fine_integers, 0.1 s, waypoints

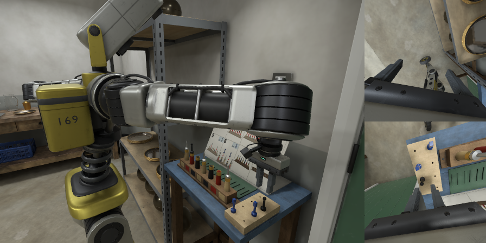R 433 -347 108, 0 0 -100, 7 100 0, 28. L 120 470 144, 0 0 -100, 78 -63 0, 110. Base. Camera -79 -628 482, 54 80 -28, 83 -56 -2
43274,-34743,10755,-1048,-31383,-76,2801,11959,47048,14391,-28287,-13585,40,11000,0,0,0

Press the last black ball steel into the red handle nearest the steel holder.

43347,-35298,9888,-1111,-31372,35,2801,12013,47061,14380,-28324,-13413,-20,11000,-43,4,-1
